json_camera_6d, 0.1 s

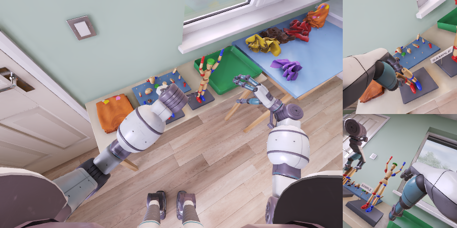R 357 -122 755, -66 -26 71, -38 -70 -60, 119, tips 21 -14 152, 30 130 154, 6 130 154. L -27 -55 759, -1 46 89, 45 80 -41, 10, tips 21 -42 153, 34 -72 154, 9 -73 154. Base. Camera 1506, 0 -47 -88
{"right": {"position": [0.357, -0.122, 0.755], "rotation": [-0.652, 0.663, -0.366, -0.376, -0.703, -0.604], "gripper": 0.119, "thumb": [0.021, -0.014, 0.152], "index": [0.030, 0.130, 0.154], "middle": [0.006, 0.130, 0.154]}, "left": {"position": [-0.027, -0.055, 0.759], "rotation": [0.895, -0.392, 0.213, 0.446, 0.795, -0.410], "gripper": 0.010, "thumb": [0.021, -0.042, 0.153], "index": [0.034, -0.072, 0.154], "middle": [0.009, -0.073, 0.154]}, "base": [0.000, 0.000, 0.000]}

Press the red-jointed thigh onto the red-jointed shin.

{"right": {"position": [0.357, -0.122, 0.755], "rotation": [-0.652, 0.663, -0.367, -0.376, -0.703, -0.604], "gripper": 0.119, "thumb": [0.021, -0.014, 0.152], "index": [0.030, 0.130, 0.154], "middle": [0.006, 0.130, 0.155]}, "left": {"position": [-0.027, -0.055, 0.760], "rotation": [0.895, -0.392, 0.213, 0.446, 0.795, -0.410], "gripper": 0.000, "thumb": [0.023, -0.068, 0.143], "index": [0.031, -0.060, 0.150], "middle": [0.007, -0.057, 0.146]}, "base": [0.000, 0.000, 0.000]}
